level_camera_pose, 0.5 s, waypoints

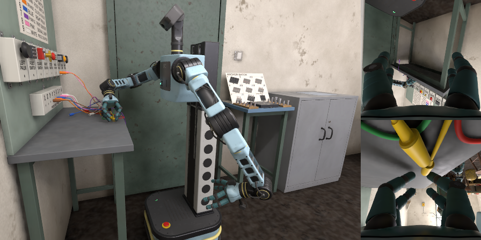R -353 251 1064, 31 67 -67, 90 1 43, 20, tips 19 -18 131, 19 18 131, -19 19 131, -19 -19 131. L 150 527 806, -83 39 41, -39 12 -91, 112, tips 19 66 131, 19 -66 131, -19 -66 131, -19 66 131. Base. Camera 1101, 1 24 97, 100 -2 0
R412563516531567433590501543020t500500500i500500500m500500500r500500500 L537632451417539541461512409112t500500500i500500500m500500500r500500500 B500500500

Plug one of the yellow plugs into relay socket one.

R413562517530567432591500541026t500496500i500503500m500502500r500498500 L538632451
